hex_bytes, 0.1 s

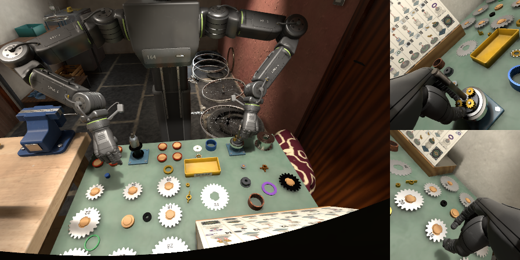R -256 472 387, 12 99 4, 37 -1 -93, 10, tips 13 23 105, 13 55 105, 5 37 62, -9 34 55, -18 33 50. L 195 529 547, -12 99 1, 10 0 100, 5, tips 12 -26 105, 13 -49 106, 6 -38 54, -9 -36 47, -18 -35 43. Base. Camera 1404, 0 66 75, 100 0 0

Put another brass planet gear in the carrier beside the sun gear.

800800800800800800DE5800800800800800800800800800800800800800800800800800800800800800D9F8008298007FF7C77FF80080181A801803811800800800800800800
